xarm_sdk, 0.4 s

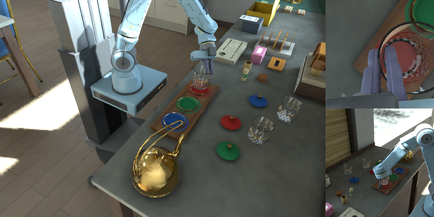R 465 88 115, 45 -56 -70, -70 -70 12, 7. Camera 721 -728 660, -38 63 -68, 85 52 1
arm.set_servo_cartesian([465.4, 88.1, 114.8, 170.0, -45.1, -37.6])
arm.set_gripper_position(83)

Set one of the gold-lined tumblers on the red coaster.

arm.set_servo_cartesian([465.1, 89.1, 111.7, 170.0, -45.1, -38.1])
arm.set_gripper_position(0)
